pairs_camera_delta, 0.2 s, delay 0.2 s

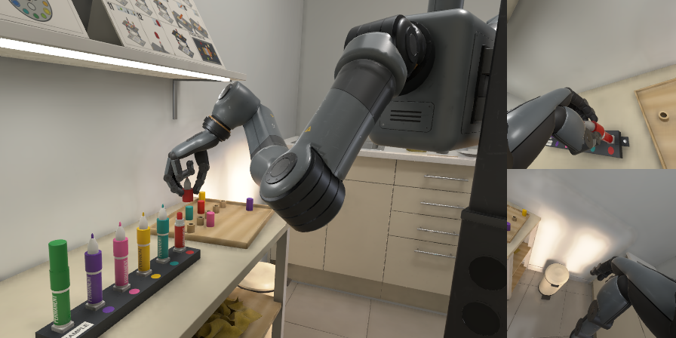R 442 -147 1301, -4 98 19, -70 -16 70, 96, tips 17 -13 122, 29 106 123, 6 107 125, -18 107 121. L -147 43 808, -4 98 18, 99 0 17, 16, tips 17 -29 123, 25 -63 124, 6 -62 125, -14 -43 56. Base. Camera 358, 4 -98 -18

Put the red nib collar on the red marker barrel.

R: position x=+0 y=+0 z=+0 | L: position x=-14 y=+18 z=-17 rotation rx=-0.1 ry=-4.1 rz=-0.4 grip=-15 thumb thumb_x=+2 thumb_y=-13 thumb_z=-4 index index_x=-1 index_y=+7 index_z=-2 middle middle_x=+0 middle_y=+7 middle_z=-3 ring ring_x=+0 ring_y=+0 ring_z=+0 | base forward=+0 left=+0 turn_left=+0.0
